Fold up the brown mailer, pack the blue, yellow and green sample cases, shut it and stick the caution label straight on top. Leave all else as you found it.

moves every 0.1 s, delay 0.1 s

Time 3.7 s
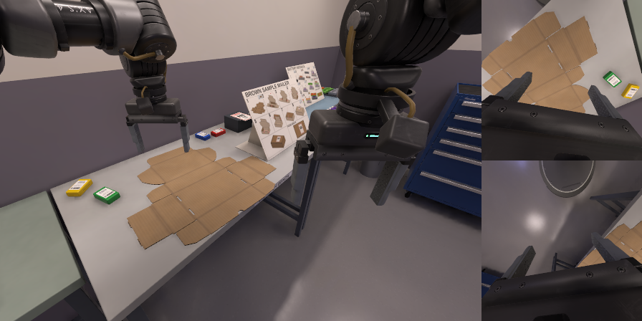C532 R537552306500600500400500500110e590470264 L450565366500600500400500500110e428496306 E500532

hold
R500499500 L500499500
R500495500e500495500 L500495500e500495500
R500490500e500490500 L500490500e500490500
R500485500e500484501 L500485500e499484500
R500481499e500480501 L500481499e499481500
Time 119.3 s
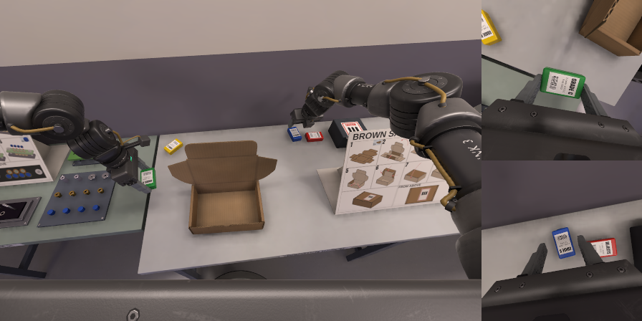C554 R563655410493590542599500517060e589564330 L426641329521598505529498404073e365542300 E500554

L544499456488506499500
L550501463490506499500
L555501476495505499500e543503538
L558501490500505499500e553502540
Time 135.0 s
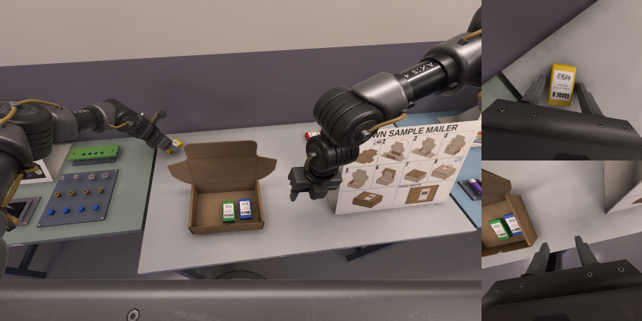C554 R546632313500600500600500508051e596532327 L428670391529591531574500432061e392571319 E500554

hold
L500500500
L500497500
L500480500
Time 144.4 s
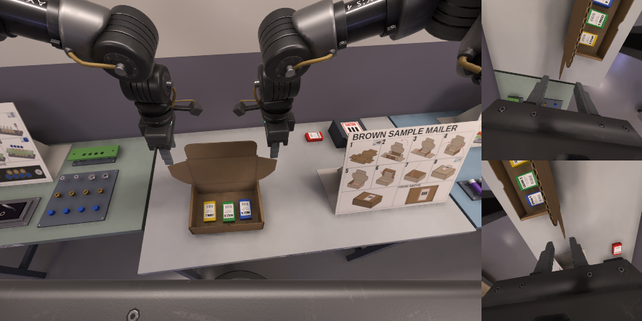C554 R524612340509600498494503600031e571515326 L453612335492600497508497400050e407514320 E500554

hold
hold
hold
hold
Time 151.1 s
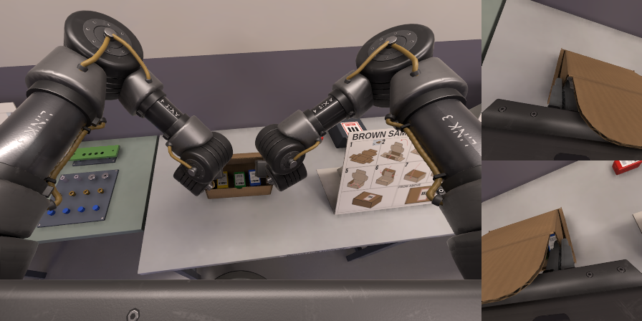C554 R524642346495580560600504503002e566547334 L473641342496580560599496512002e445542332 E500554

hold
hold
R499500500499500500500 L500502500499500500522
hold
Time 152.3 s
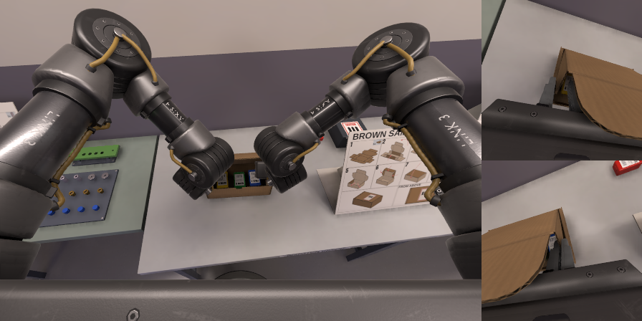C554 R524641345495580560600504503002e565546333 L474640341496580560599496511024e449541331 E500554

L501481485
L501482485e514486495
L498483487499500499500e503488497
L491487489495499492500
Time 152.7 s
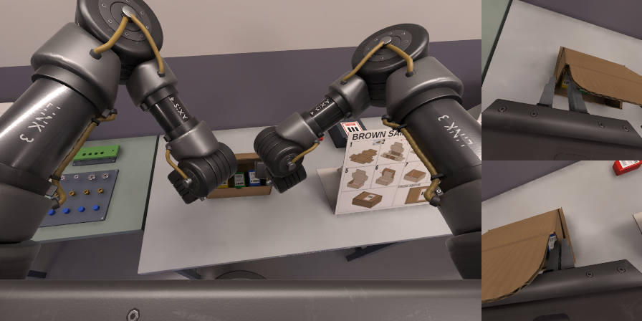C554 R524642346495580560600503503002e564547334 L474633335497580560599496511024e457533329 E500554

L484492493490498484500
L478496495488498479500
L476497496488499478500
L477497495488499478500
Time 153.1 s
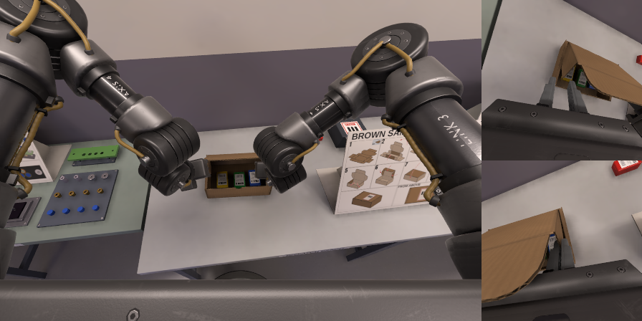C554 R524642346495580560600503503002e564546333 L468630332512586550596478515024e430531331 E500554

L480495495487499477500
L483494496487498475500
L487493499487498473500
L491492502486498472500
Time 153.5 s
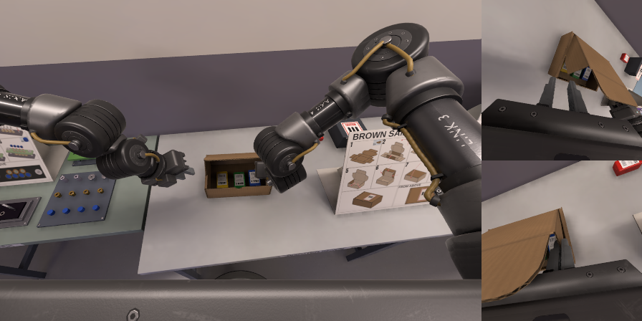C554 R524642346495580560600503503002e564546333 L461629330537586536585453523024e381544315 E500554

L495491504486499473500
L499491505486499473500e467516460
L500492505486498473500e478516469
L500492505486498473500e484517475
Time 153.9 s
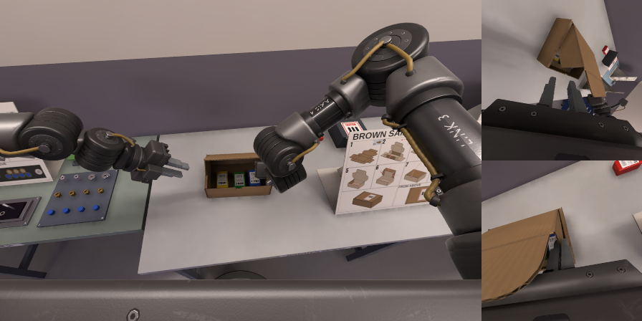C554 R524642346496580560600503503002e564546333 L459625332565573522564432536024e361553295 E500554

L500492505486498473500e489517481
L502493505486498473500e494520487
L506494504485498473500
L509495504486498473500
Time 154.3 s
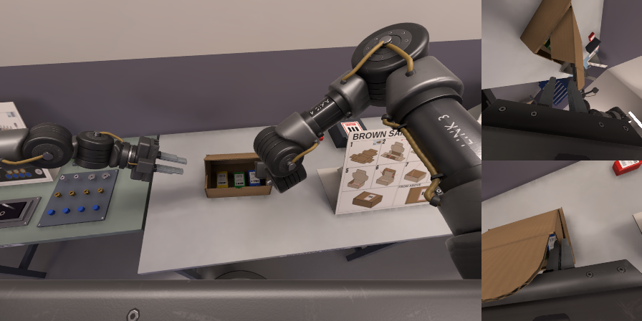C554 R524642346496580560600503503002e564546334 L460622333587548512536422552024e356560287 E500554

L513496503486498474500
L515497503486498474500
L516497503485498474500
L514498503487498475500
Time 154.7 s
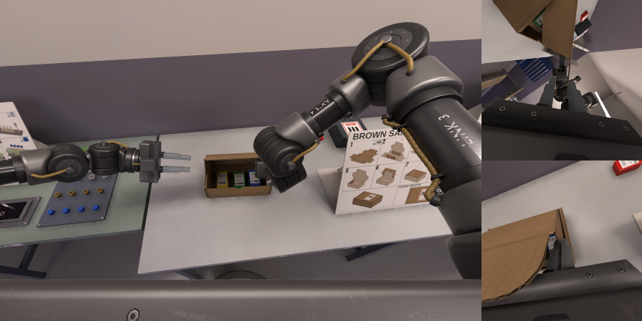C554 R524642346496580560600503503002e564546333 L465621335598518508508426567024e358571287 E500554

L509499502492499484500
hold
L501499501
hold
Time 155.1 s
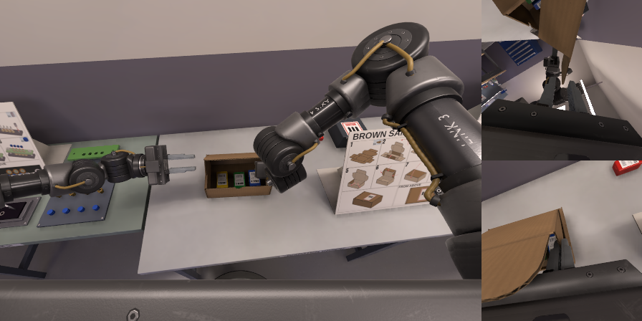C554 R524642346496580560600503503002e564546333 L468620335600500508494433574024e362582287 E500554

L501500500500500500504
L509499503499500500500
L523498507498501500500
L530497508498501500500
L526498505e514504515
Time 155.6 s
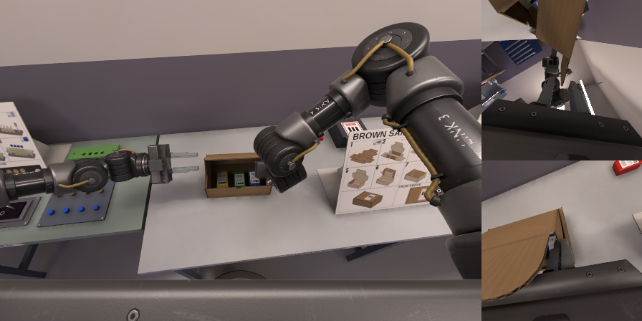C554 R525642346496580560600503503002e565546334 L471620337600500508494434575028e364583289 E500554

L516500501499500500500e508502509
Le504501504
hold
L500499500
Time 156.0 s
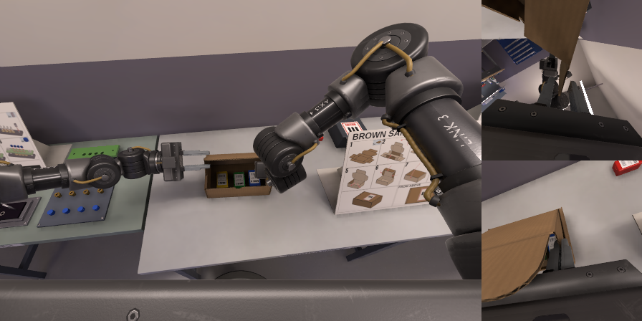C554 R524642346496580560600503503002e564546333 L478620338600500507495435576028e368584293 E500554

hold
R500500500500500501520 L500500500500500500472
L500500500
hold
hold
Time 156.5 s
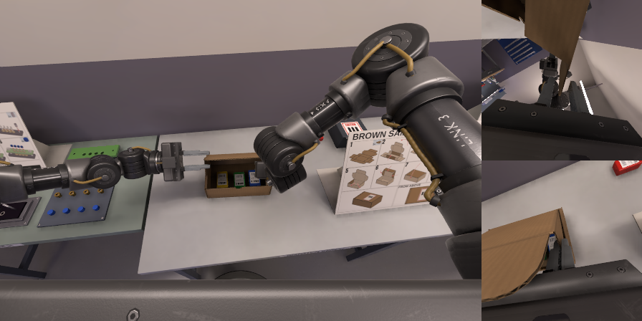C554 R524642346495580560600503503009e564546333 L478620338600500507495435576025e368584293 E500554

hold
hold
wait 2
R501498499
R501492495e489485499
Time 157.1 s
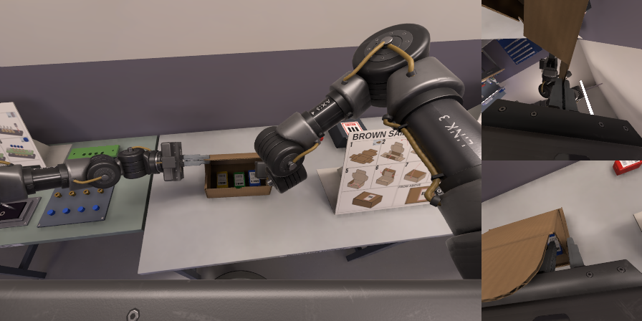C554 R524642346495580560600504503022e565547333 L478620338600500507495434575002e368584293 E500554

R501486490e479477498
R501483487e478477497
R501483486500500499500e484484497
R501483487e486488497
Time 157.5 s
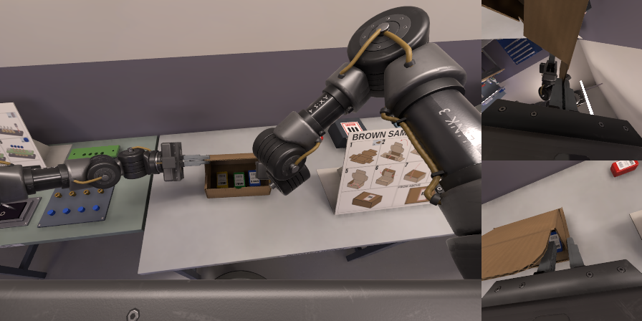C554 R525638343495580560600504503022e559540333 L478620338600500507495435575002e368585293 E500554

R506484490499500499500e498486498
R522486498493499498500e542484499
R537489509487498497500e585484496
R540487521482497497500e601486489
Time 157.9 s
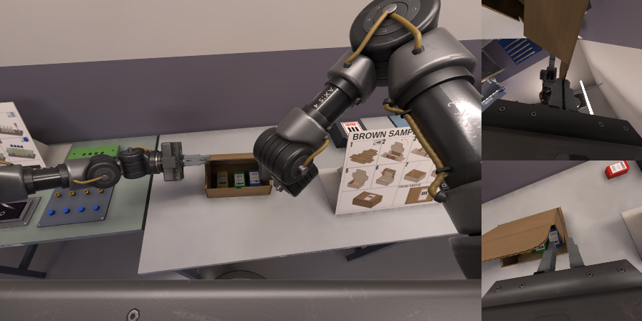C554 R528631339496582558600502504022e562534332 L479620338600500507495435575002e368584293 E500554

R532483530480497497500e583486484 L502501500502500500500
R514479537479498498500e548485486 L501503498511500501500
R497479538479499499500e512486493 L499506495521500501500
R477484532481499499500e482491502 L498508495527500502500
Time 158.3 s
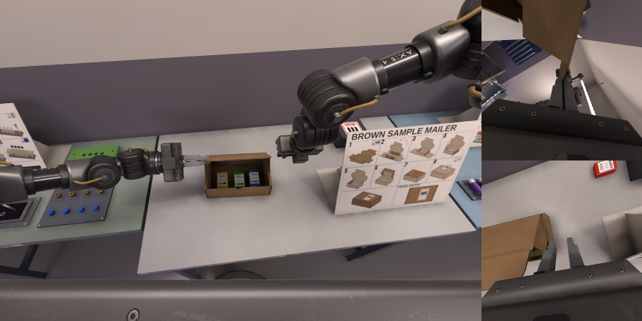C554 R539626349498593535600499507022e591529328 L478620337600500507495431572002e367585293 E500554

R464494522484500500500e461500509 L498509495529500502500
R454504510488500500500e451506511 L499509496529499502500
R451511500492500500500 L500508496529499502500
R453516490495500500500 L500508497529500502500
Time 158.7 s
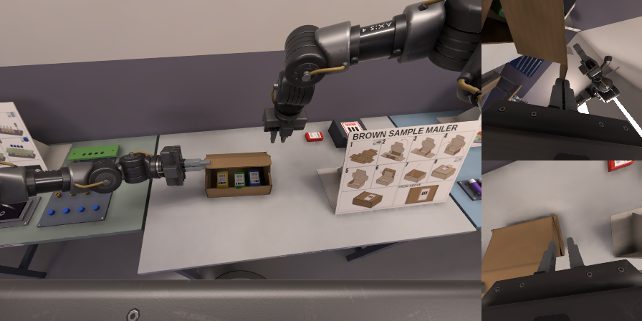C554 R528622359499599514600500507022e581527330 L479623335600500507497410543002e368585293 E500554

R461518485 L500509498529500502500
R473517483499500500500 L501509498530500502500
R485512486 L501509498529500502500
R494507492 L501509500529500502500e505500505
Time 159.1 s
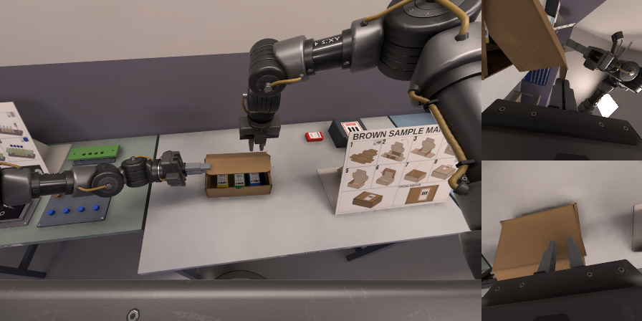C554 R513628354499600509600500507022e566533332 L479626334600500507499400506002e369586294 E500554

L501509501529500502500e505499506
L501509502529500502500e505500506
L500509502529500502500e505502505
L500508503529500502500e505501505
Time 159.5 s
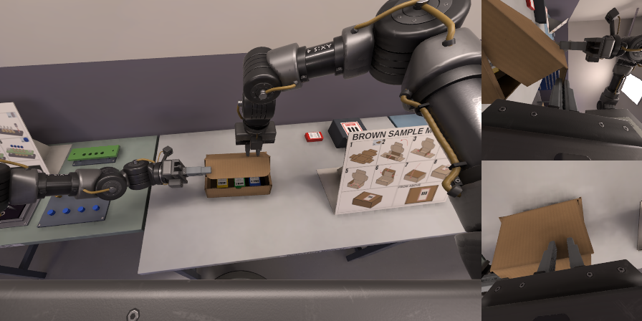C554 R511630352499600509600500507022e564534332 L479630335600500507502405468002e371586296 E500554

L500507504529499502500
L500507505529499502500
L500506504524500502500
L500501500505500501500
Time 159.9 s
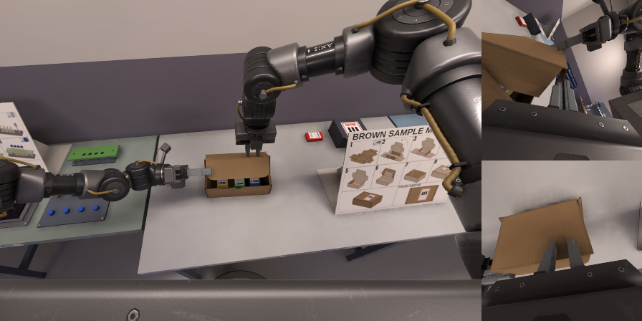C554 R511630352499600509600500507022e565534332 L478633336600500507505424436002e373587298 E500554

L501496496485500499500
L501493494474500498500
L501492494472500498500
L500492495471500498500
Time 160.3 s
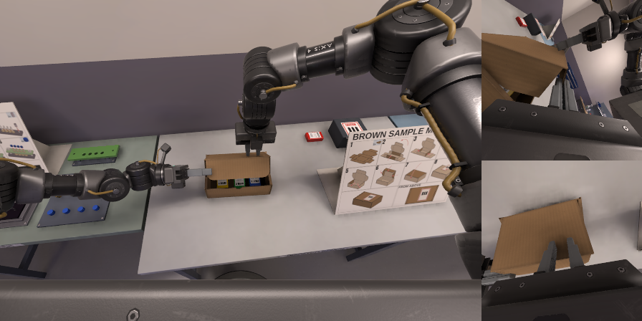C554 R511630352499600509600500507022e565534332 L479633335600500508504418443002e372587297 E500554

L500493496473501498500e496496498
L500495497483501499500
hold
hold
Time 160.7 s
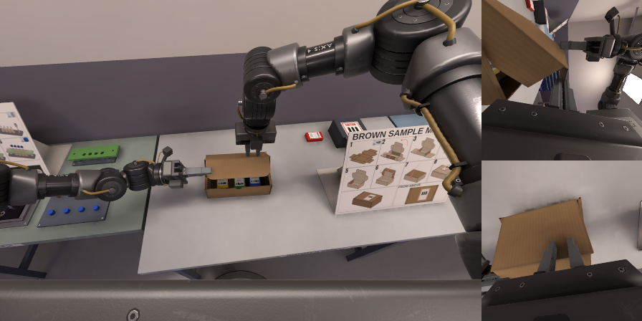C554 R511630352499600509600500507022e565534332 L479630334600500508502404473002e371586296 E500554

L500500500500501500518
hold
hold
hold
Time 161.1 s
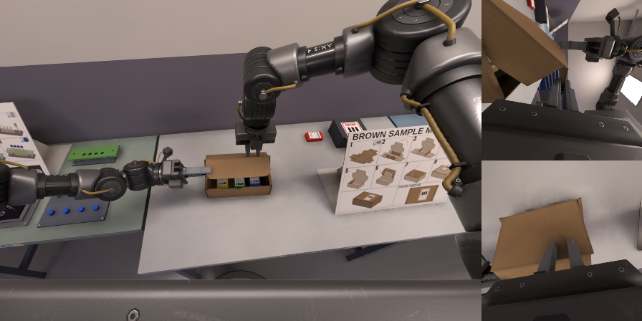C554 R511630352499600509600500507022e565534332 L479630334600500507502403474013e371586296 E500554

hold
L496500499
L489500499
L483500499
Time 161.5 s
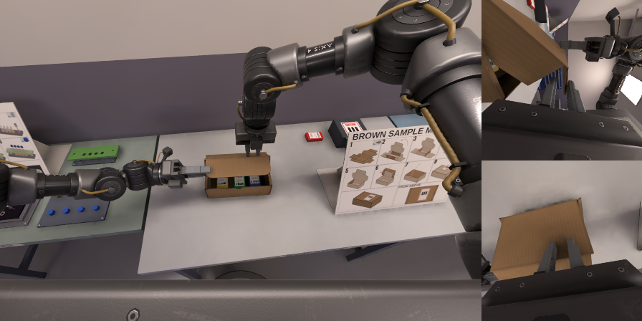C554 R511630352499600509600500507022e564534332 L478630334600500507502403474020e370586295 E500554

L481500499
L481500499
L481500498
L485495499507502504500
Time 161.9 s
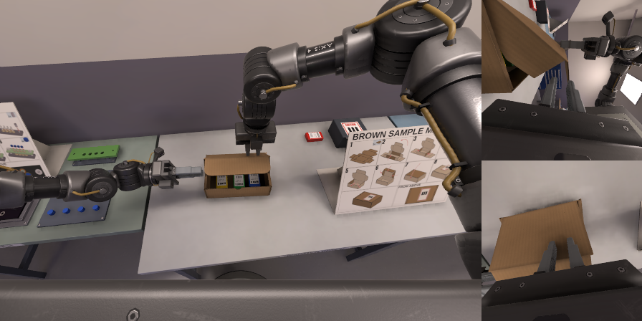C554 R511630352499600509600500507022e565534332 L471630333600500507502403474020e367584292 E500554

L489487500517507510500
L493480502525511514500
L494478502527512516500
L496479502528512516500
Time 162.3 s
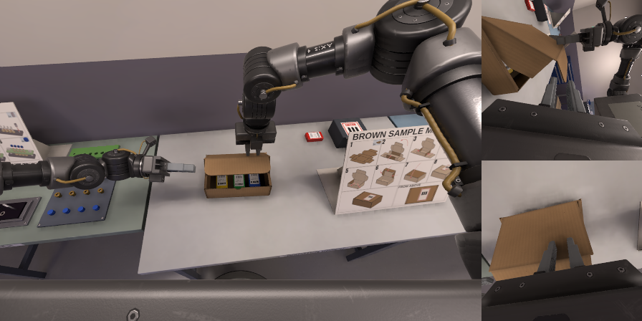C554 R511630352499600509600500507022e565534332 L466625334599512499510413452020e364575293 E500554

L499480502528512516500e501453513
L509486505528512516500
L522492508527512517500
L535499511527512517500
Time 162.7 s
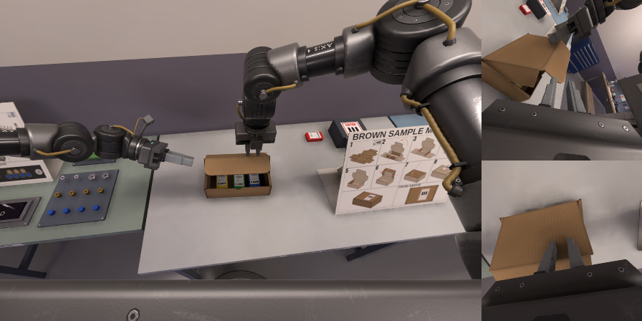C554 R511630352499600509600500507022e565534332 L468618335593535493517440422020e364558298 E500554

L541501512527512516500
L543503513527512516500
L544502512528512516500e547471535
L533502509522509513500e539477526
